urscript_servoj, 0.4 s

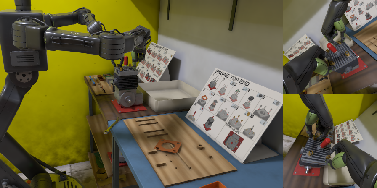R joints 86 31 -84 83 106 -57 -27, 531 -33 239, -3 8 -100, 28 96 7, 6, tips 15 33 124, 16 62 125, 6 45 63, -10 43 56, -22 42 51. L joints 98 29 -99 121 52 -82 98, 459 41 239, 6 -4 -100, -100 1 -7, 8, tips 16 -31 124, 16 -63 126, 7 -45 63, -10 -43 56, -22 -42 51. Torso joints 471. Base. Camera 112 -1225 559, 34 87 -35, 94 -35 4
servoj([1.5002, 0.5493, -1.4668, 1.4547, 1.8418, -0.9937, -0.4629]) # right
rq_move(239) # right
set_thumb([0.015, 0.033, 0.124]) # right
set_index([0.016, 0.062, 0.125]) # right
set_middle([0.006, 0.045, 0.063]) # right
set_ring([-0.010, 0.043, 0.056]) # right
set_little([-0.022, 0.042, 0.051]) # right
servoj([1.7183, 0.5060, -1.7346, 2.1120, 0.9126, -1.4350, 1.7019]) # left
rq_move(235) # left
set_thumb([0.016, -0.031, 0.124]) # left
set_index([0.016, -0.063, 0.126]) # left
set_middle([0.007, -0.045, 0.063]) # left
set_ring([-0.010, -0.043, 0.056]) # left
set_little([-0.022, -0.042, 0.051]) # left
set_torso([0.471])
set_base([0.000, 0.000, 0.0000])

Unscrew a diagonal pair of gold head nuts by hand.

servoj([1.6176, 0.6076, -1.6368, 1.7501, 1.2715, -0.8711, 0.5843]) # right
rq_move(234) # right
set_thumb([0.015, 0.031, 0.124]) # right
set_index([0.015, 0.062, 0.125]) # right
set_middle([0.006, 0.045, 0.065]) # right
set_ring([-0.010, 0.041, 0.060]) # right
set_little([-0.022, 0.041, 0.055]) # right
servoj([1.7194, 0.7171, -1.7643, 2.1068, 1.0066, -0.9126, 1.0485]) # left
set_index([0.015, -0.063, 0.126]) # left
set_middle([0.007, -0.044, 0.069]) # left
set_ring([-0.010, -0.042, 0.061]) # left
set_little([-0.022, -0.040, 0.055]) # left
set_torso([0.470])
set_base([0.000, 0.000, -0.0002])
